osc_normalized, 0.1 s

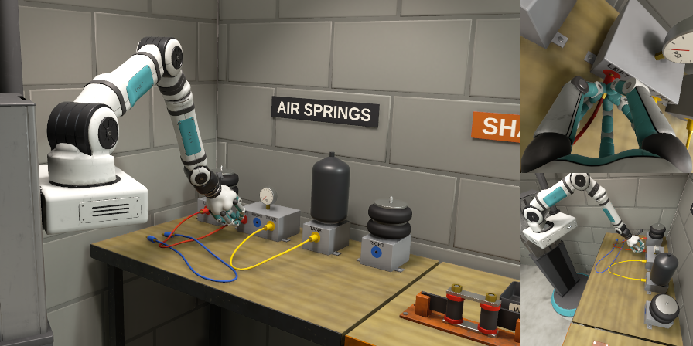R 626 422 61, 65 23 -72, 11 -97 -21, 8, tips 0 -12 144, 10 -4 143, 5 8 143, -7 13 145, -13 -7 145. Base. Camera -171 -1192 591, 47 86 -20, 88 -47 3

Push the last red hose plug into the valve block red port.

[0.020, 0.011, 0.005, 0.000, 0.000, 0.000, 1.00, 0.000, 0.000, 0.000, 0.000, 0.000, 0.000, 0.000, 0.000, 0.000, 0.000, 0.000, 0.000, 0.000, 0.000, 0.000, 0.000, 0.000, 0.000]
